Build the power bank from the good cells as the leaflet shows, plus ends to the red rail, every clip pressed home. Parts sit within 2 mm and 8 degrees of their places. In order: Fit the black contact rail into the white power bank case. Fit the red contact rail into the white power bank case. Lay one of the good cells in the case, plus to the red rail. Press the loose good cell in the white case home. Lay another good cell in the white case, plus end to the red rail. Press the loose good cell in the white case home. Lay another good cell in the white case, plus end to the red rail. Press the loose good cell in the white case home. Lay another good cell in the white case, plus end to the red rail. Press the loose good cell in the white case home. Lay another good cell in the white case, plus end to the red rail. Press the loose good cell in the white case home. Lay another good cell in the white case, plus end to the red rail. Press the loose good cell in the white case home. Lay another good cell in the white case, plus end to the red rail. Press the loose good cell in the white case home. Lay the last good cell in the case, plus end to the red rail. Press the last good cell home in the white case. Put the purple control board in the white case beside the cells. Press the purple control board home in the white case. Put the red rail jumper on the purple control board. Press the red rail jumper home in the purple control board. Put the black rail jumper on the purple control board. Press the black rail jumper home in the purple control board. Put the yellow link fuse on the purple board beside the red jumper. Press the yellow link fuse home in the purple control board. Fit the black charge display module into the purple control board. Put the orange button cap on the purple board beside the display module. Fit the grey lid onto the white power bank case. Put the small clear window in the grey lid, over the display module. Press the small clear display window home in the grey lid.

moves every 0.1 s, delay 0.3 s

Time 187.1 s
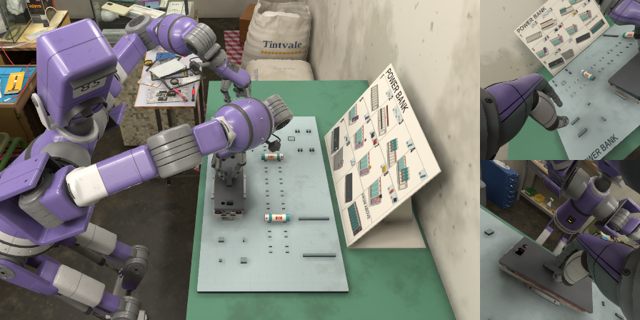C543 R492713466495600500400495499009t515536624i524560625m507560625r490543556e467654423 L497700528500600499402500518013t515473624i515434625m506457574r490460566e422672586

R500505500
R499504500
R499502500
R498501500
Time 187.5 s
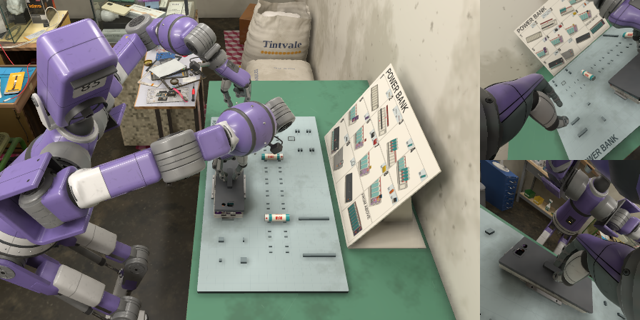C543 R493714466493600499400493499009t515536624i524560625m507560625r490543556e468657423 L497700528500600499402500518013t515473624i515434625m506457574r490460566e422672586

hold
R498500500500500499500
R498501500500500498500
R499501500499500497500
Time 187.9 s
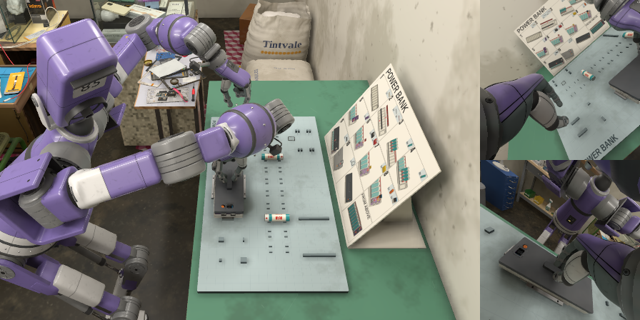C543 R492715466493600499400493499009t515536624i524560625m507560625r490543556e468658423 L497700528500600499402500518013t515473624i515434625m506457574r490460566e422672586

R500500500499500497500
hold
Re501502498
hold
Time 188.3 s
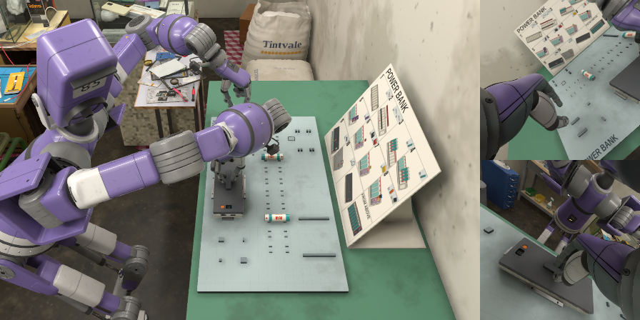C543 R492716466496600498400496499009t515536624i524560625m507560625r490543556e468656422 L497700528500600499402500518013t515473624i515434625m506457574r490460566e422672586

hold
hold
hold
R499500500500500499500
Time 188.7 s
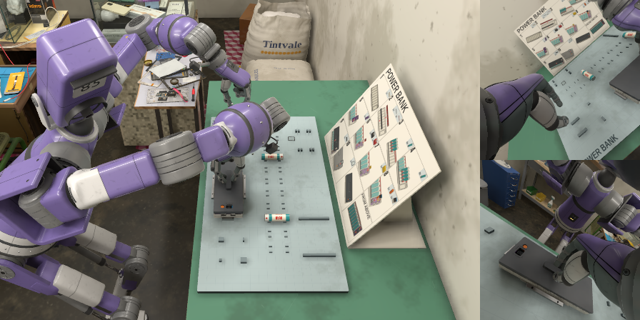C543 R492715466497600498400497499009t515536624i524560625m507560625r490543556e468656421 L497700528500600499402500518013t515473624i515434625m506457574r490460566e422672586

R499501500
R500501500
R500501500501500500500
R500502500
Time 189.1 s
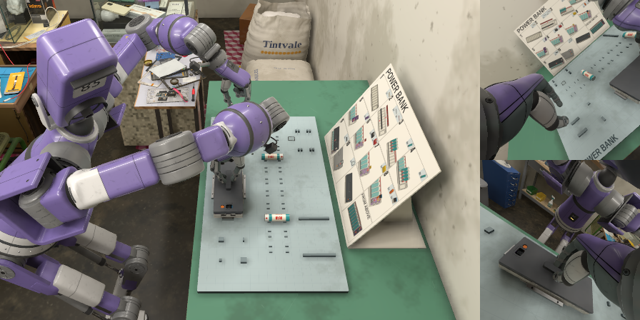C543 R492716466498600498400498499009t515536624i524560625m507560625r490543556e468656421 L497700528500600499402500518013t515473624i515434625m506457574r490460566e422672586

R500503500
R501505500
R501507500
R500508500t502511497m499493498
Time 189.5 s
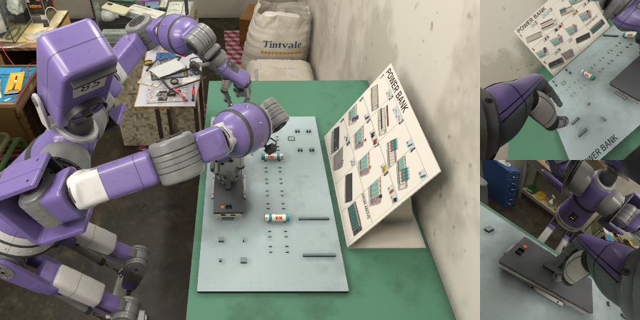C543 R492716466498600499400498499009t515536624i524560625m507560625r490543556e468656420 L497700528500600499402500518013t515473624i515434625m506457574r490460566e422672586

R500510500
hold
Rt501512496i499494498
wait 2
R500506500
R500503500t501509498i499496499m500496499
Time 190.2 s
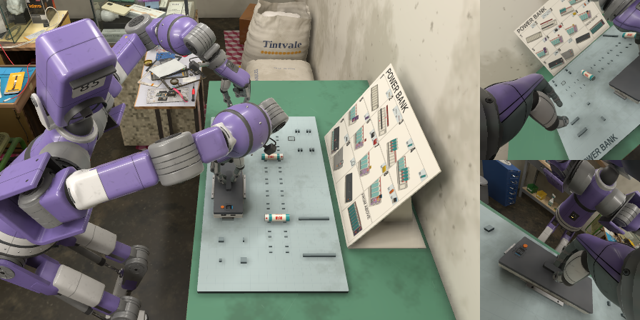C543 R492716466499600499400499499009t515536624i524560625m506560625r490543556e468656420 L497700528500600499402500518013t515473624i515434625m506457574r490460566e422672586

R500501500t500503499i500499499m500498499
R500500500t500499500i500501500m500501500
R500500500t500499500i500501500m500501500
R500499500t500498500i500502500m500502500
R500498500t500498500i500503500m500502500
R500497500t500494500i500506500m500505500r500499501
R500497500t500494500i500504500m500505500r500499505
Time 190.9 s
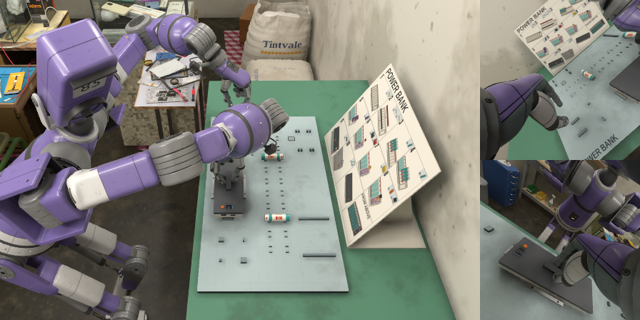C543 R492716466498600499400498499013t515534625i524562625m506562626r490543556e468656420 L497700528500600499402500518013t515473624i515434625m506457574r490460566e422672586

Rt500495500r500499505
Ri500501500r500499506
Rr500499505
Rr500499504
